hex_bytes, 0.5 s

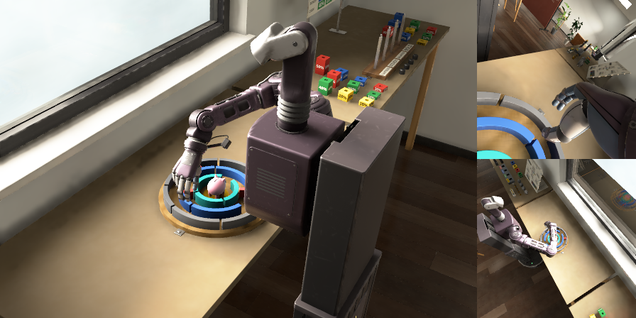R -103 935 1194, -1 100 -3, -41 -3 -91, 40, tips 12 12 105, 20 66 105, 5 65 105, -8 34 55, -18 33 50. Base. Camera 1847, 2 56 82, 100 -3 0

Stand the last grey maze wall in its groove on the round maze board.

59055B6AE8008008007E7800800800800800800800800800800800800800800800800800800
